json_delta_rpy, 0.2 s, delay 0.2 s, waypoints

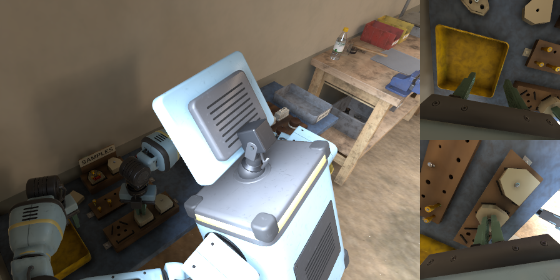R 424 137 72, -1 0 -100, -80 -60 1, 7. L 536 347 99, -1 0 -100, -18 -98 0, 62. Base. Camera -72 498 973, 40 -61 -68, -79 -61 7

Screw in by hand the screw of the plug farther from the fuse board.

{"right": {"position": {"x": 0.1, "y": 0.9, "z": -0.3}, "rotation": {"roll": 0.0, "pitch": 0.0, "yaw": -20.3}, "grip": 0.00}, "left": {"position": {"x": 0.2, "y": 0.5, "z": -0.5}, "rotation": {"roll": 0.0, "pitch": -0.7, "yaw": 0.0}}}
